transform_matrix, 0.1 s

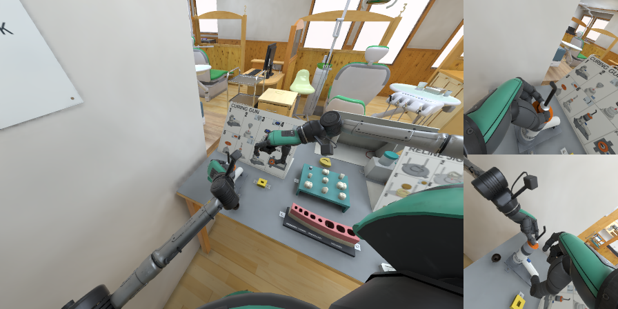R 426 -287 238, 17 25 -95, 52 80 30, 37, tips 15 11 114, 15 83 114, 7 44 74, -10 40 66, -21 39 60. L 499 -167 177, 51 -66 -56, -80 -60 -2, 7, tips 18 -32 124, 17 -64 125, 7 -45 63, -10 -43 56, -22 -42 51. Base. Head -20 40. Camera 84 -29 611, 71 -26 -65, -34 -94 0
right matrix: -0.837 0.521 0.167 0.426 0.547 0.799 0.250 -0.287 -0.003 0.300 -0.954 0.238; gripper: 0.037; thumb: 0.015 0.011 0.114; index: 0.015 0.083 0.114; middle: 0.007 0.044 0.074; ring: -0.010 0.040 0.066; little: -0.021 0.039 0.060
left matrix: 0.323 -0.800 0.505 0.499 -0.455 -0.600 -0.658 -0.167 0.830 -0.017 -0.558 0.177; gripper: 0.007; thumb: 0.018 -0.032 0.124; index: 0.017 -0.064 0.125; middle: 0.007 -0.045 0.063; ring: -0.010 -0.043 0.056; little: -0.022 -0.042 0.051
base: 0.000 0.000 0.000
head: -0.349 0.699

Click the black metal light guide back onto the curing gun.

right matrix: -0.837 0.521 0.166 0.427 0.547 0.799 0.250 -0.288 -0.002 0.300 -0.954 0.238; thumb: 0.015 0.010 0.113; index: 0.016 0.083 0.114; middle: 0.007 0.044 0.073
left matrix: 0.331 -0.800 0.501 0.500 -0.459 -0.600 -0.655 -0.167 0.824 -0.013 -0.566 0.181; gripper: 0.000; thumb: 0.020 -0.069 0.106; index: 0.022 -0.028 0.107; middle: 0.007 -0.045 0.064; little: -0.022 -0.042 0.052
